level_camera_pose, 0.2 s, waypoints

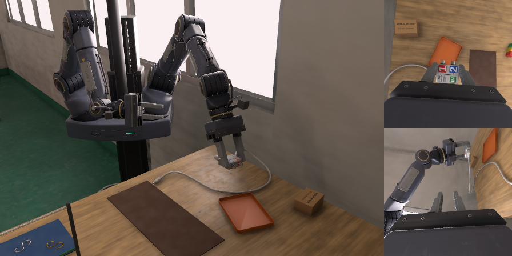R -117 420 1062, 95 -4 -30, -3 97 -22, 26. L 109 484 840, 23 87 -44, -79 -10 -60, 54. Camera 632, -1 41 91, 100 2 0
R471605515595496470497597478026 L527621460523587456421490440054

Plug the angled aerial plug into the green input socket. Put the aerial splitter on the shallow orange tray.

R471605516 L533627450530588463427496432044
